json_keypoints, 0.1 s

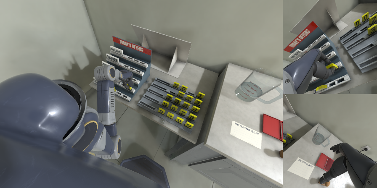R 516 -338 1119, 0 0 -100, 100 0 0, 96, tips 15 -12 123, 21 106 124, 4 106 125, -13 107 122, -28 104 102. L 429 340 910, 4 0 -100, -100 -8 -4, 0, tips 15 -36 124, 17 -56 125, 6 -45 63, -10 -43 56, -22 -42 51. Base. Head 32 56. Camera 93 37 1470, 48 30 -83, 53 -85 0
{"right": {"points": [516.5, -338.9, 1239.2, 458.2, -338.5, 1119.3, 574.2, -338.5, 1119.0], "thumb": [14.9, -12.0, 123.1], "index": [21.1, 105.6, 124.2], "middle": [3.9, 106.3, 125.3], "ring": [-12.5, 106.7, 121.6], "little": [-28.1, 104.4, 102.2]}, "left": {"points": [424.9, 339.9, 1030.0, 419.2, 338.8, 909.7, 439.1, 340.3, 910.4], "thumb": [15.4, -35.7, 123.9], "index": [16.5, -55.7, 125.5], "middle": [6.4, -45.3, 63.1], "ring": [-10.4, -43.2, 55.7], "little": [-21.9, -41.7, 51.0]}, "base": [0.0, 0.0, 0.000], "head": [0.561, 0.970]}

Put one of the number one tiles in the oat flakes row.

{"right": {"points": [516.4, -338.8, 1239.2, 458.2, -338.6, 1119.2, 574.2, -338.5, 1119.1]}, "left": {"points": [401.4, 376.9, 1024.6, 395.3, 376.0, 904.4, 415.2, 377.6, 905.0], "thumb": [16.8, -46.1, 120.4], "index": [18.0, -45.2, 121.9], "ring": [-10.6, -43.6, 55.4], "little": [-21.2, -40.8, 51.6]}, "base": [0.1, 0.0, 0.000], "head": [0.559, 0.970]}
